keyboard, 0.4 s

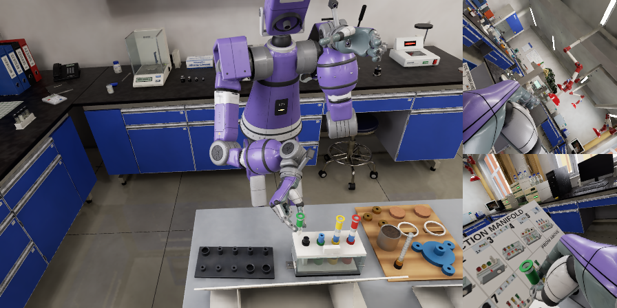R 138 642 554, 37 57 -73, -89 0 -45, 4, tips 15 32 124, 16 58 125, 6 45 63, -10 43 55. L 250 202 687, -58 -7 -81, -81 4 58, 96, tips 15 12 123, 21 -106 124, 4 -106 125, -13 -107 122. Base. Camera 1670, -4 58 82, 100 7 0

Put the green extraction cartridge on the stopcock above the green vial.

R> d58 r5 w2 x4
